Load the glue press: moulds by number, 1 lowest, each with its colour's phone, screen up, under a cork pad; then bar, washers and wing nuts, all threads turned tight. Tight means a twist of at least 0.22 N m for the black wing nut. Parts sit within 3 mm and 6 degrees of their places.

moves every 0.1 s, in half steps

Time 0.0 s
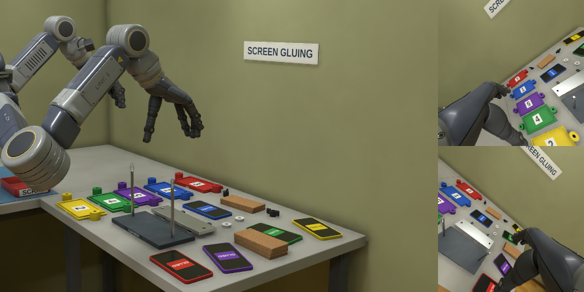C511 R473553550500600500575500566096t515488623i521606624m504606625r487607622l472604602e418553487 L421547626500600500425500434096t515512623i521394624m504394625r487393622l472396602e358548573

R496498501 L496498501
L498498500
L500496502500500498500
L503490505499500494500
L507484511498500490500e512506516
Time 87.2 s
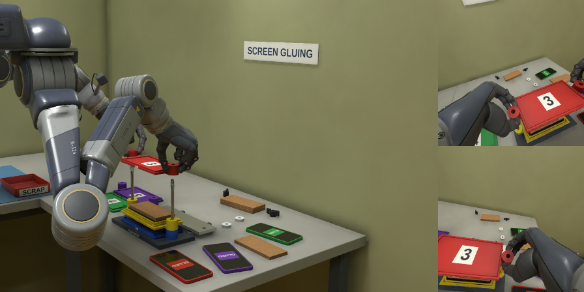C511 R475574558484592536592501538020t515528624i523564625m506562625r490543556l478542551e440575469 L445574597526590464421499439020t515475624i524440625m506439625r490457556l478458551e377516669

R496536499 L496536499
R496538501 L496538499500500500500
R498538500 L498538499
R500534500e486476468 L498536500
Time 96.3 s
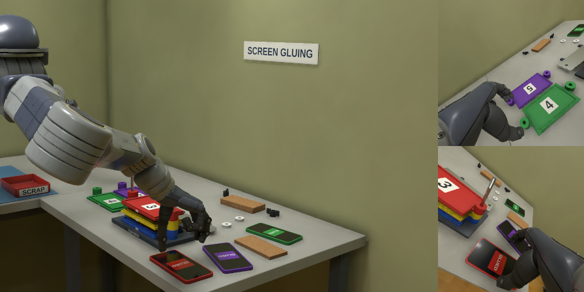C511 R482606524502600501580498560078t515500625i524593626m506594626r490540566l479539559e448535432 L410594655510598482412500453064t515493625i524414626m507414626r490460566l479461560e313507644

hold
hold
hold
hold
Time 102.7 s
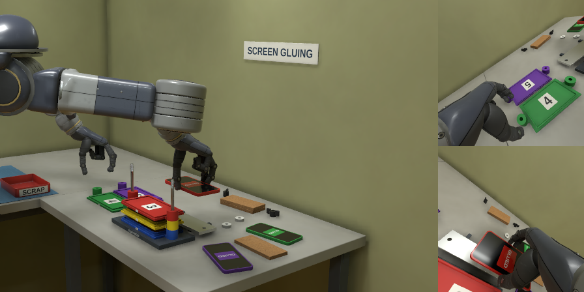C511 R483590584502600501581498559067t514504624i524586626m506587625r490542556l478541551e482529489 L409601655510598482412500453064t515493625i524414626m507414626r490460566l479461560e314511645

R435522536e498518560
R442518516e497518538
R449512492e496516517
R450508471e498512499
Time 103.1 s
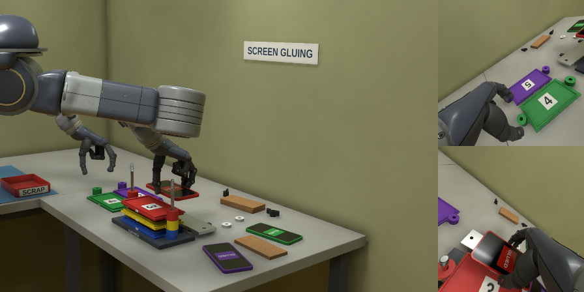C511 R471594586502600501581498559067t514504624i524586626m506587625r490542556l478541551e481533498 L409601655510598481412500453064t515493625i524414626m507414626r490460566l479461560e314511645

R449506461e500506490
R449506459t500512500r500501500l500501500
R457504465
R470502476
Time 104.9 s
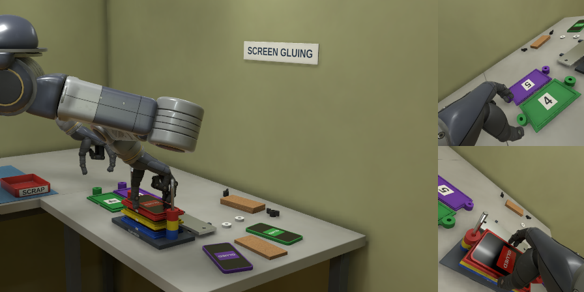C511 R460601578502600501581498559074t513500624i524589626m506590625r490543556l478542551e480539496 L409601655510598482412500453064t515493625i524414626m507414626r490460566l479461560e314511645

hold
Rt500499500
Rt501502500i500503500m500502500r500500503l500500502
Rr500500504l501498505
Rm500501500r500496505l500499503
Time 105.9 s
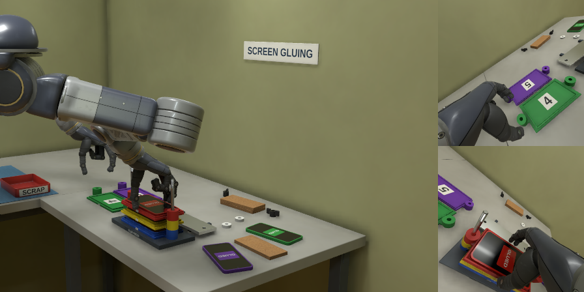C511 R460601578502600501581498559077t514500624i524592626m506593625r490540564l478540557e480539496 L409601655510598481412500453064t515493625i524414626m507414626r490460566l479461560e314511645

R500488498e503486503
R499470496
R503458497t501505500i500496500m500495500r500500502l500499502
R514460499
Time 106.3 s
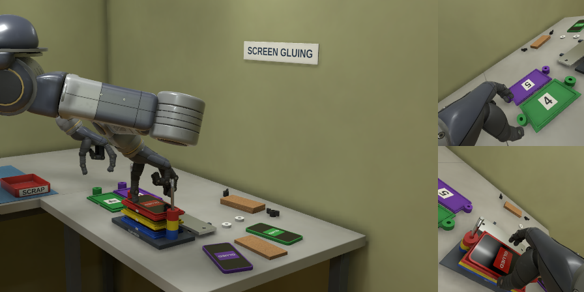C511 R460595578502600501581498559075t515501624i524592626m506592625r490540565l479540558e481535495 L409601655510598481412500453064t515493625i524414626m507414626r490460566l479461560e314511645

R539470501t500505500m500495500r500500501
R568480502500498500500t500504500i500497500m500497500e504474466
R593490500t500505500i500499500r500500499l501500500e502480456
R604498496t500502500i500498500r501500500l501500501e499486455
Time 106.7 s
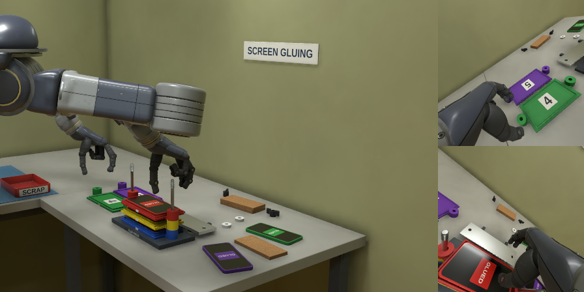C511 R474591578502600501580498560065t515507624i524587626m506587625r490540566l478539559e482531489 L409601655510598481412500453064t515493625i524414626m507414626r490460566l479461560e314511645

R607504484500498500500t500503500m500498500r500500499l501500500e497488453
R607510474t500499500m500499500r500500501e495492454
R600516462e492502449
R592520447500498500500m500501500e489502445
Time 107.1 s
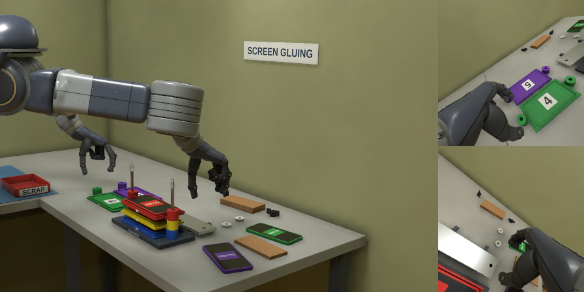C511 R497593574501600500579499561062t515508624i524587626m506585625r490540566l479539559e481529479 L409601655510598481412500453064t515493625i524414626m507414626r490460566l479461560e314511645

R588524438e487502446
R584526432e484508452
R579532434502498500500e486508460
R576538439
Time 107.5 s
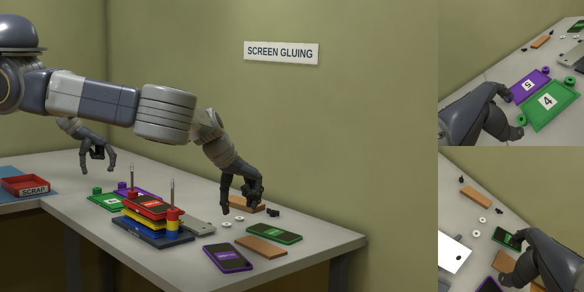C511 R516599560501600500579499562063t515508624i524587626m506586625r490540567l479539559e477530468 L410601655510598482412500453064t515493625i524414626m507414626r490460566l479461560e314511645

R564540450
R543540465500500500500
R524540480
R508534492
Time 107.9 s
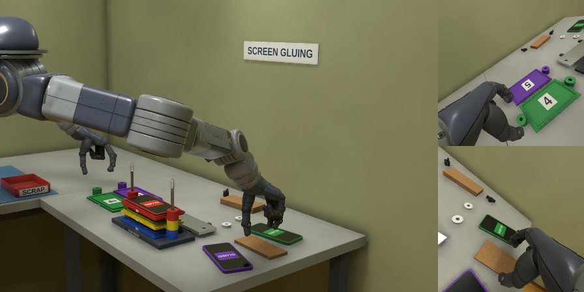C511 R527609552501600501578499562063t515508624i524586626m506586625r490540567l479539559e476535465 L410601655510598482412500453064t515493625i524414626m507414626r490460566l479461560e314511645

R500524498
R496510501
R498502500
hold
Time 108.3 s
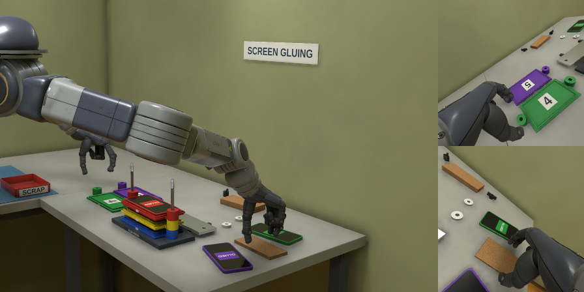C511 R527612552501600501578499562063t515508624i524586626m506586625r490540567l479539559e476537466 L409601655510598482412500453064t515493625i524414626m507414626r490460566l479461560e314511645

hold
hold
R496512501500504500500e502502510
R496524501500506502500
R496526501500506502500
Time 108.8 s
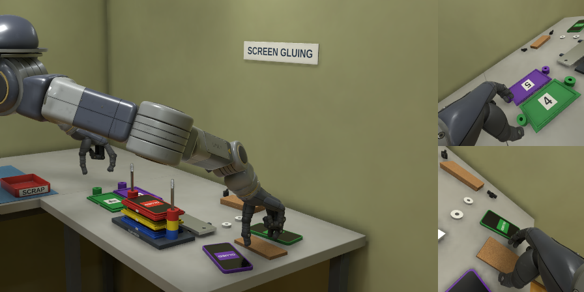C511 R527615552500600501580499560063t515508624i524586626m506586625r490540567l479539559e476538467 L409601655510598482412500453064t515493625i524414626m507414626r490460566l479461560e314511645

R498522500500502500500t500505500i500497500m500496500
R498514499i500496500m500495500
R500506498t500505500m500495500
Rt500505500i500496500m500495500
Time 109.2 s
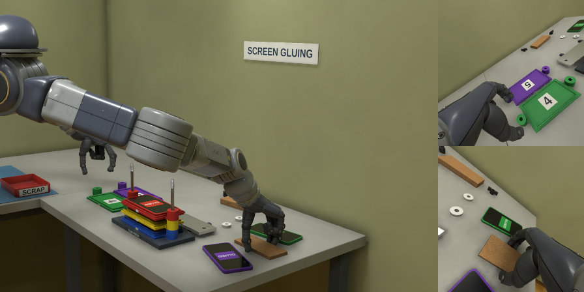C511 R527618552500600501580499560057t515510624i524584626m506583625r490540567l479539559e475540468 L410601655510598482412500453064t515493625i524414626m507414626r490460566l479461560e314511645

Ri500495500m500495500
Rm500495500
Rt500499500i500495500m500501500
R498504499i500495500
R498502499t500501500i500499500m500499500
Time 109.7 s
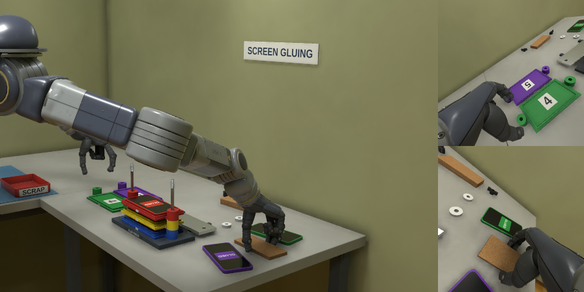C511 R527618552500600501580499560054t515510624i524579626m506581625r490540567l479539559e475540468 L409601655510598482412500453064t515493625i524414626m507414626r490460566l479461560e314511645

R498498499t500509499i499497499m500495499r500500498
R498492499t501516499i499494499m500492499r500500497l500500497
R498484499t501519498i499491499m500491498
R498474499r500500497
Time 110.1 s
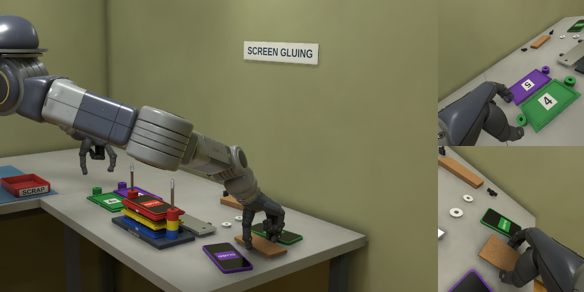C511 R527616552500600501580499560051t515513624i524579625m506579625r490540564l479539557e475539468 L410601655510598482412500453064t515493625i524414626m507414626r490460566l479461560e314511645

R498470499t501518498i499490499m500490498r500500497l501500498
R498470499r500500497l501501498
R498480499r500500497l501501498
Rr500500497l500500498
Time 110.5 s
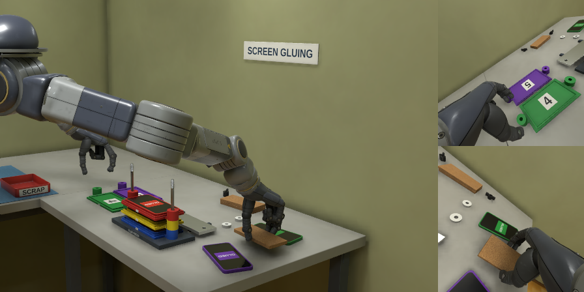C511 R527611552500600501580499560051t515512624i523578625m506578625r490540560l479540554e476537466 L409601655510598482412500453064t515493625i524414626m507414626r490460566l479461560e314511645

hold
Rt501519497m500491498r500501497l500500498
hold
hold
R482488511t500515498i500493499m500493499r499501499l500501499e503492505
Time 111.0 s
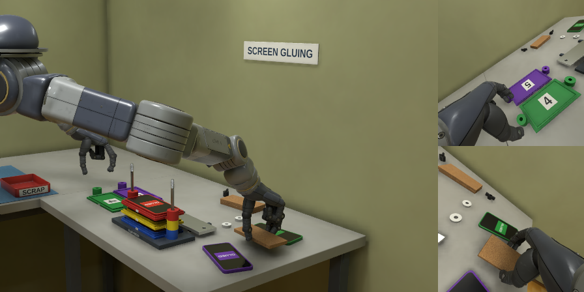C511 R527611552500600501580499560051t515512624i523578625m506578625r491541557l479540552e476537466 L410601655510598482412500453064t515493625i524414626m507414626r490460566l479461560e314511645

R461478524t500513499i500494499m500494499e506488509
R436472542t500511499i500495499r499501499e508492517
R420470554t500510499m500495499r500501499l500501499e510496526
R415460557500498500500t501509499i500496500r500502499e512494532
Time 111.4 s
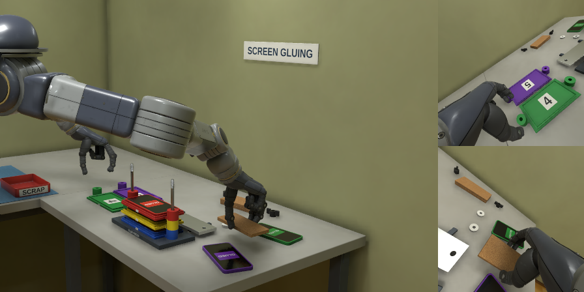C511 R514606561500600501580499560051t515512624i524579625m507579625r490542556l478541551e477535469 L410601655510598482412500453064t515493625i524414626m507414626r490460566l479461560e314511645

R414454554t501508499e513490536
R416448551m499496499r500501501l500500501e514484542
R416446551t500508500r500500501e516480548
R416454553500498500500e515484560
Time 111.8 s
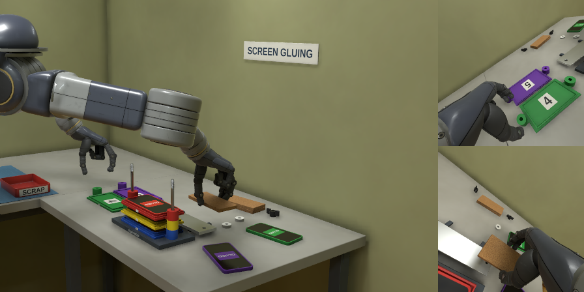C511 R496595572501600501580499560052t515512624i524579626m506579625r490543557l478542551e480531477 L409601655510598482412500453064t515493625i524414626m507414626r490460566l479461560e314511645

R413468558i499497500r500499501l501499501e513492569
R413488556t500508500e508506574
R415506549e502514576
R426516526500498500500r500500501l500500501e499514554
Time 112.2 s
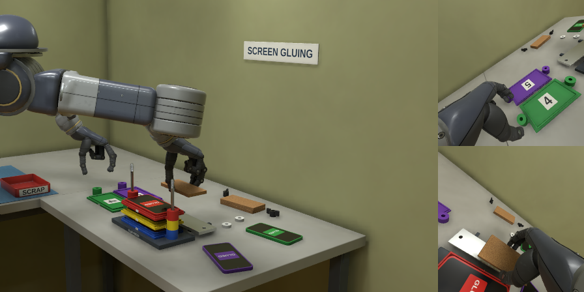C511 R477592585501600501579499561052t515511625i524579626m506579625r490542558l479541552e482532493 L409601655510598482412500453064t515493625i524414626m507414626r490460566l479461560e314511645

R436520501
R441516475
R443510460
R456508461e498510490
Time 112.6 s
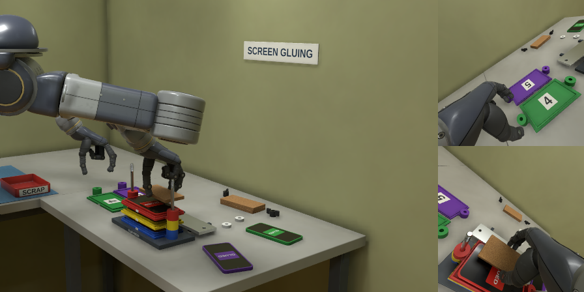C511 R464595581501600501579499561052t515511625i524579626m506579625r490542559l478541553e481536495 L409601655510598481412500453064t515493625i524414626m507414626r490460566l479461560e314511645

R469506473e499502496
R484504485
R495500495 L500500498
hold
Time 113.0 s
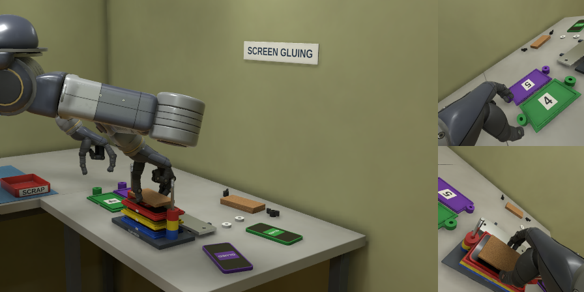C511 R460596578501600501579499561052t515511625i524579626m506579625r490542559l478541553e481536495 L409601655510598481412500453064t515493625i524414626m507414626r490460566l479461560e314511645

hold
hold
R500506500
R500514500t500505500i500497500m500498500
R500516500t500502500i500499500m500499500
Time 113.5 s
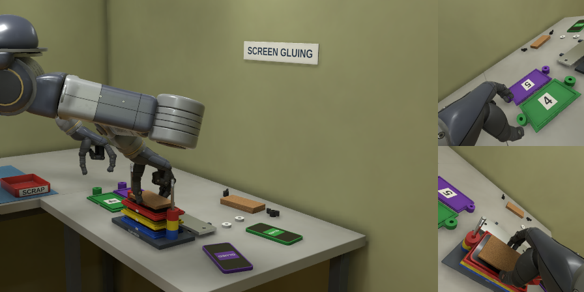C511 R460598578500600501579499561053t515511625i524579626m506579625r490542559l478541553e481537495 L409601655510598481412500453064t515493625i524414626m507414626r490460566l479461560e314511645

R500510498t500499500i500501500m500501500
R500504498t500498500i500502500m500502500
Rt500497500i500504500m500504500
R500500498t500496500i500505500m500504500
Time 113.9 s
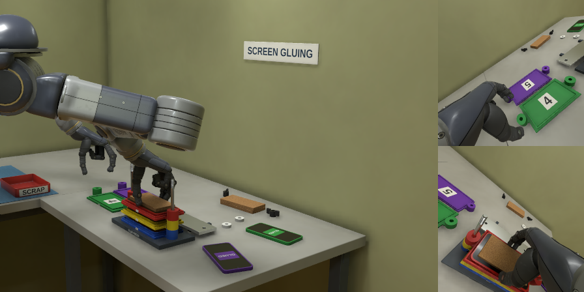C511 R460599578501600501579499561058t515509625i524582626m506582625r490542559l478541553e480538495 L409601655510598482412500453064t515493625i524414626m507414626r490460566l479461560e314511645

Rt500498500i500505500m500505500r500500502l500500501
Rr500498503l501498503
Rt500501500r500498504
R499496496r500498504l500500502 Lt500497500i500503500m500504500
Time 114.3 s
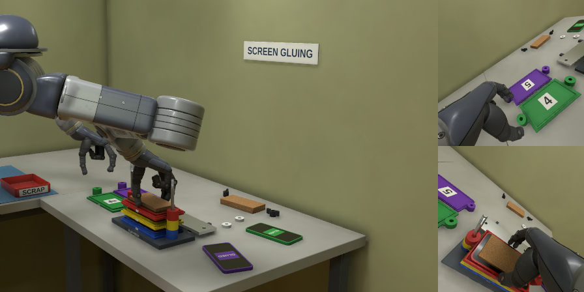C511 R460599578500600501579499561063t515507625i524586626m506586625r490540562l479539556e480538495 L409601655510598481412500453064t515493625i524414626m507414626r490460566l479461560e314511645

R499480496l500500502 L500502498498502500500t500489500i500511500m500512500
R498462499t500503500i500498500m501496500r500500503l500500504 L500504498496502499500i500511500
R492456502500502500500t500510500i500490500m501488500e503478514 L498506500495502497500t500490500i500506500m500505500
R481456509500506500500t500510500e503478530 L498506500495502497500t500497500i500504500m500503500
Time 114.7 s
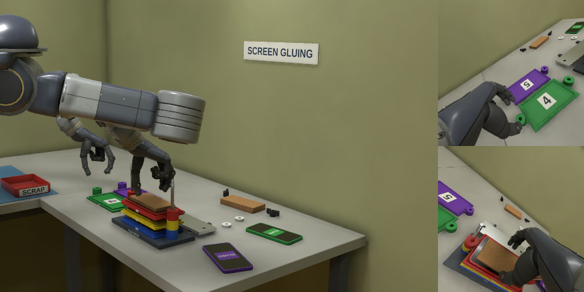C511 R459592579500600501580499560051t515513625i524580626m507579626r490540565l478539560e481535496 L409602655511597478411500454043t515482625i524424626m507425626r490460566l479461560e312515645

R463458527500508500500t500510500i500490500m500495500e497486563 L498506499493502498500t500497500i500503500
R446460548500508500500t500503500m500497500e488492594 L498508499493502496500t500497499i500504499m500504499r500500499
R443464569500510500500t500503500e478490612 L498508500493502496500t500498500i500501500m500501500r499500500
R448472583500510500500t500503499i500497499m500496499l500500499e466492615 L498508500493502498500
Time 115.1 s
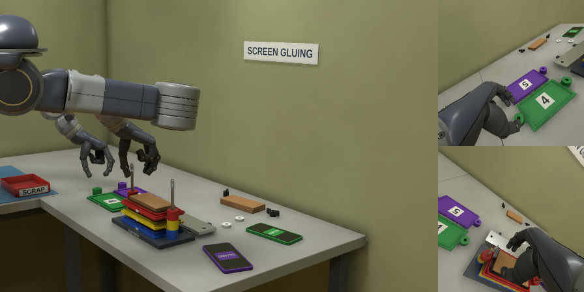C511 R448583591500600501584499555039t515519625i524573626m507574625r490540566l478539560e479532514 L409604655513595473410500456037t515479625i524427625m507428625r490460566l479461560e309522643

R458484592500510500500t500501500i500500499m500499500e456496609 L500506498493504498500
R469498594500510500500e453500596 L500506498493504496500
R480518587500510500500t500499500l501500500e455506577 L500508498493502496500
R487536573502510501500e455514562 L500508498495502497500
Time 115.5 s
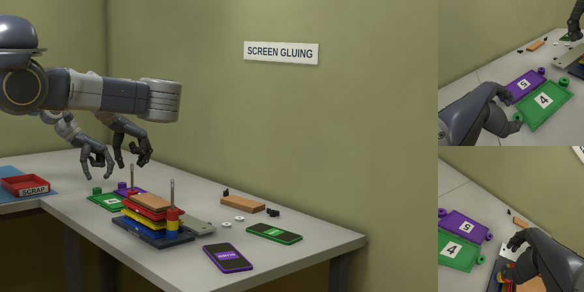C511 R442585611500600499588500548038t515520625i524573625m507573625r490540566l479539559e469532535 L409606655515593467409500458038t515479625i524427626m507427626r490460566l479461560e308529642

R489558550502510500500 L500508498493504498500
R491576529502510500500 L500506498493502496500
R490582509502510500500 L500506498493502496500
R491578496500510500500e478538510 L498508499493502498500
